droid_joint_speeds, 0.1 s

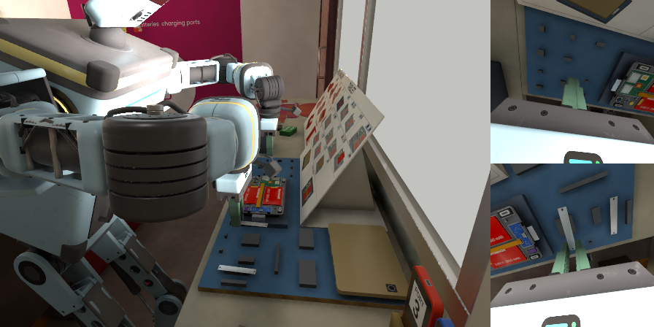R joints 118 29 -102 123 -91 80 -82, 369 -88 75, 0 0 -100, -8 -100 1, 13. L joints 110 66 -93 123 -95 86 -123, 409 301 76, 0 0 -100, 0 -100 0, 0. Torso joints 435. Base. Camera 491 -656 460, -16 90 -40, 99 15 -4

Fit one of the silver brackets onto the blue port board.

[-0.03, -0.77, 0.02, -0.63, 0.11, -0.03, -0.07, 0.91, -0.01, 0.00, 0.00, 0.00, 0.00, 0.00, 0.00, 1.00, 0.002, 0.000, 0.000, 0.00]
